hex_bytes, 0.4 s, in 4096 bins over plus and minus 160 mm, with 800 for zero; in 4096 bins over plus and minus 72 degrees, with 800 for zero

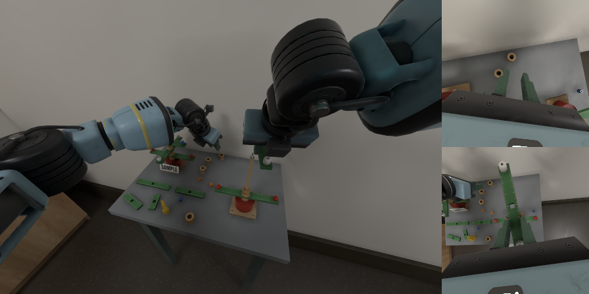R 101 216 265, 5 87 49, 99 0 -10, 23. L -26 372 480, 31 87 39, 79 -1 -61, 26. Base. Head 0 38. Camera 1298, 0 62 79, 100 0 0

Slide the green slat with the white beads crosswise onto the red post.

7176EA7F17997FC8ACFF6800800800800800800C30800800800800800
